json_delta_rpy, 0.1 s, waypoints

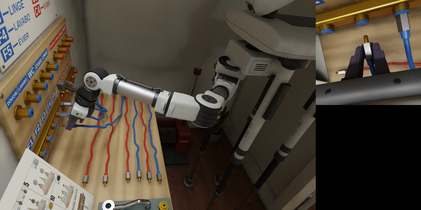R 910 169 167, 47 0 -88, -2 -100 -1, 18. Camera 737 754 709, -19 -78 -60, -98 15 12

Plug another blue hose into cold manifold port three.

{"arm": {"position": {"x": 16.9, "y": 0.4, "z": 0.2}, "rotation": {"roll": -0.3, "pitch": 0.0, "yaw": 0.2}, "grip": 0.00}}
